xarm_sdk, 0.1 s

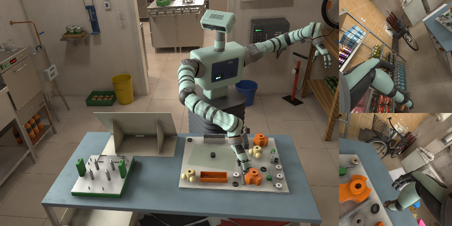R 703 -274 121, 0 -1 -100, 98 -18 0, 40, tips 13 13 105, 20 65 106, 5 66 105. L 363 477 326, 0 -1 -100, -100 0 0, 81, tips 13 10 103, 18 -89 104, 3 -89 105. Base. Camera 1457 -842 1003, -80 27 -53, 37 93 -9
right.set_servo_cartesian([702.9, -273.7, 120.7, -180.0, 0.4, 79.6])
right.set_gripper_position(418)
right.move_thumb(12.7, 13.2, 104.5)
right.move_index(19.7, 64.9, 105.6)
right.move_middle(5.2, 65.9, 105.1)
left.set_servo_cartesian([363.2, 476.5, 326.4, -179.9, -0.4, -90.0])
left.set_gripper_position(850)
left.move_thumb(12.7, 10.3, 103.3)
left.move_index(17.8, -89.0, 104.3)
left.move_middle(3.4, -89.5, 105.3)
base.move(0.0, 0.0, 0.0)

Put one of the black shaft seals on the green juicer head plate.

right.set_servo_cartesian([697.1, -280.1, 122.7, -180.2, -0.1, 79.6])
right.set_gripper_position(420)
right.move_thumb(12.8, 12.9, 104.6)
right.move_index(19.6, 65.1, 105.6)
right.move_middle(5.2, 66.7, 105.3)
left.set_servo_cartesian([356.5, 468.9, 331.4, -179.7, 0.0, -90.0])
base.move(-0.8, -0.9, 0.0)
